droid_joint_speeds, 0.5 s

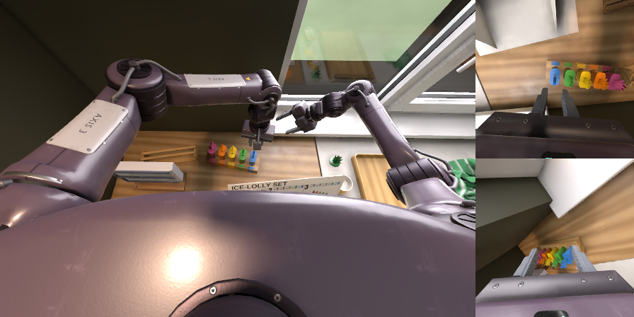R joints 34 39 -32 68 -73 -5 125, 548 -200 223, 15 61 -78, -52 -62 -59, 65. L joints 79 -3 -105 68 -73 -5 -30, 452 -73 227, -1 0 -100, 21 98 0, 26. Torso joints 921. Base. Head 0 66. Camera 117 -2 848, 40 0 -92, 0 -100 0

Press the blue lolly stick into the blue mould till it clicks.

[0.00, 0.00, 0.00, 0.00, 0.00, 0.00, 0.00, 0.41, 0.01, 0.01, 0.01, 0.02, -0.01, 0.00, 0.00, 0.76, 0.000, 0.000, 0.000, 0.000, 0.00, 0.00]
